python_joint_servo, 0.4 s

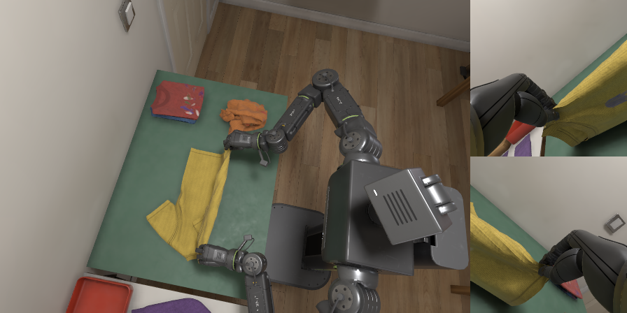R joints 36 69 -61 139 0 -68 80, 471 -220 148, 44 0 -90, 90 0 44, 0, tips 13 32 104, 19 43 106, 7 42 106, -10 38 103, -23 39 92. L joints 35 54 -69 133 -17 -74 82, 483 159 118, 53 0 -85, -85 0 -53, 0, tips 13 -30 105, 18 -42 106, 5 -43 106, -11 -38 103, -23 -40 92. Torso joints 707. Base. Camera 428 200 1155, 1 -36 -93, -98 -20 7
right.servo_j([0.630, 1.197, -1.065, 2.422, 0.006, -1.183, 1.389])
right.gripper.move(0.000)
right.move_thumb(0.013, 0.032, 0.104)
right.move_index(0.019, 0.043, 0.106)
right.move_middle(0.007, 0.042, 0.106)
right.move_ring(-0.010, 0.038, 0.103)
right.move_little(-0.023, 0.039, 0.092)
left.servo_j([0.610, 0.940, -1.201, 2.316, -0.298, -1.294, 1.433])
left.gripper.move(0.000)
left.move_thumb(0.013, -0.030, 0.105)
left.move_index(0.018, -0.042, 0.106)
left.move_middle(0.005, -0.043, 0.106)
left.move_ring(-0.011, -0.038, 0.103)
left.move_little(-0.023, -0.040, 0.092)
torso.move(0.707)
base.move(0.000, 0.000, 0.000)

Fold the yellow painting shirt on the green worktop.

right.servo_j([0.506, 1.234, -1.114, 2.469, -0.118, -1.188, 1.469])
right.move_thumb(0.018, 0.067, 0.084)
right.move_index(0.015, 0.022, 0.095)
right.move_middle(0.004, 0.032, 0.100)
right.move_little(-0.023, 0.040, 0.092)
left.servo_j([0.490, 0.957, -1.252, 2.337, -0.462, -1.302, 1.504])
left.move_thumb(0.018, -0.068, 0.083)
left.move_index(0.015, -0.021, 0.094)
left.move_middle(0.004, -0.031, 0.099)
left.move_ring(-0.010, -0.039, 0.103)
